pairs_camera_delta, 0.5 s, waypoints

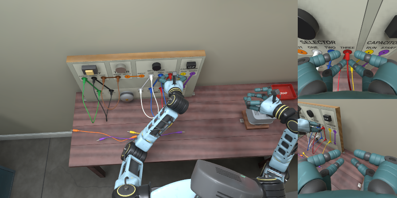R 431 -21 975, -49 -48 73, 84 -49 25, 25, tips 19 -21 109, 19 21 110, -19 17 131, -19 -16 131. L 106 -105 1097, -5 -57 82, 100 -5 2, 25, tips 19 20 109, 19 -21 109, -19 -8 130, -19 9 130. Base. Camera 1996, 0 -46 -89

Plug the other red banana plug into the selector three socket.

R: position x=+0 y=+2 z=-2 grip=+1 thumb thumb_x=+0 thumb_y=+0 thumb_z=+0 index index_x=+0 index_y=+0 index_z=+0 middle middle_x=+0 middle_y=+0 middle_z=+0 ring ring_x=+0 ring_y=+0 ring_z=+1 | L: position x=-1 y=-16 z=+8 rotation rx=+0.2 ry=-0.1 rz=+0.0 grip=-1 thumb thumb_x=+0 thumb_y=-1 thumb_z=-1 index index_x=+0 index_y=+0 index_z=+0 middle middle_x=+0 middle_y=+7 middle_z=-3 ring ring_x=+0 ring_y=-8 ring_z=-2 | base forward=-1 left=+0 turn_left=+0.0
